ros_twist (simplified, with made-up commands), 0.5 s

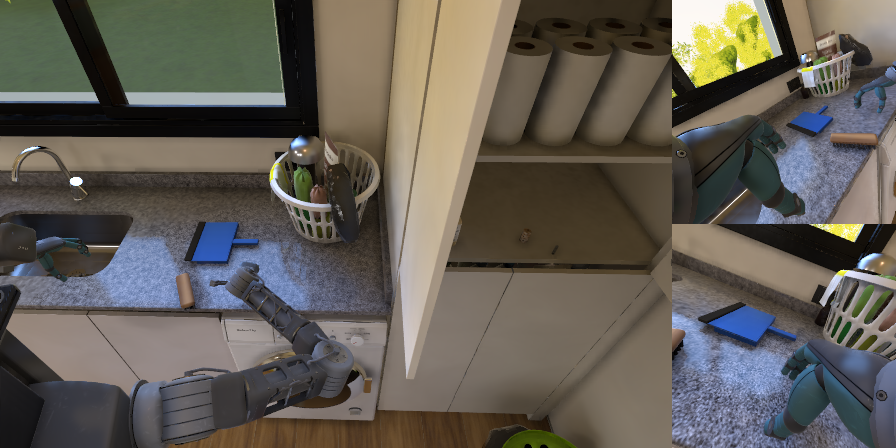R 567 -306 39, 17 21 -96, 95 -30 10, 68, tips 15 5 125, 21 88 125, 4 89 125, -12 89 122. L 608 158 210, 0 -31 -95, -77 61 -20, 76, tips 15 -2 125, 21 -92 125, 4 -94 125, -12 -93 122. Base. Camera -292 -460 1112, 70 -14 -70, -20 -98 -1

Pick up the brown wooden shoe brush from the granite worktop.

right_twist: {linear: {x: 0.191, y: 0.044, z: 0.079}, angular: {x: 0.00, y: 0.06, z: 0.05}}
right_gripper: {position: 0.049}
right_thumb: {thumb_x: 0.000, thumb_y: 0.017, thumb_z: -0.001}
right_index: {index_x: 0.000, index_y: -0.010, index_z: 0.000}
right_middle: {middle_x: 0.000, middle_y: -0.008, middle_z: 0.000}
right_ring: {ring_x: 0.000, ring_y: -0.007, ring_z: 0.000}
left_twist: {linear: {x: 0.010, y: -0.202, z: -0.087}, angular: {x: -0.04, y: 0.09, z: -0.54}}
left_gripper: {position: 0.071}
left_thumb: {thumb_x: 0.000, thumb_y: 0.015, thumb_z: -0.002}
left_index: {index_x: 0.000, index_y: -0.002, index_z: -0.002}
left_middle: {middle_x: 0.000, middle_y: 0.008, middle_z: 0.000}
left_ring: {ring_x: 0.000, ring_y: 0.000, ring_z: 0.000}
cmd_vel: {linear: {x: 0.000, y: 0.000}, angular: {z: 0.000}}
